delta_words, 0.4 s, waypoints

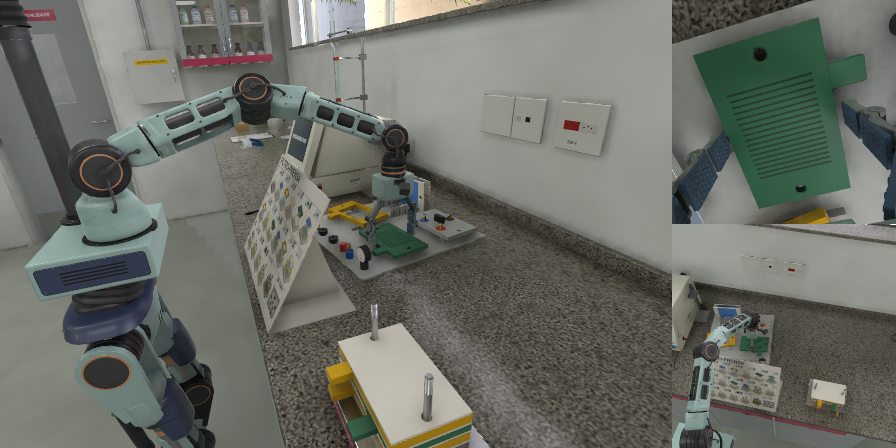R 127 463 931, -2 100 0, -89 -2 -46, 118. Base. Camera 498, -3 41 91, 100 7 0

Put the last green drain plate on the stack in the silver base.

R down 1 tipaway 1 tipright 1 close 20 B500500500
